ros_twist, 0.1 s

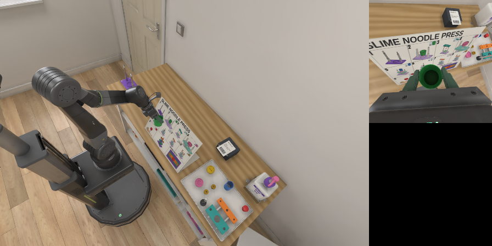R 408 -36 1050, 39 -33 -86, -19 -94 27, 55. Base. Camera 73 -548 1928, 42 38 -83, 78 -61 11

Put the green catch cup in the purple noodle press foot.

twist: {linear: {x: -0.011, y: 0.305, z: -0.058}, angular: {x: 0.19, y: -0.11, z: 0.30}}
gripper: {position: 0.049}
cmd_vel: {linear: {x: 0.000, y: 0.000}, angular: {z: 0.00}}
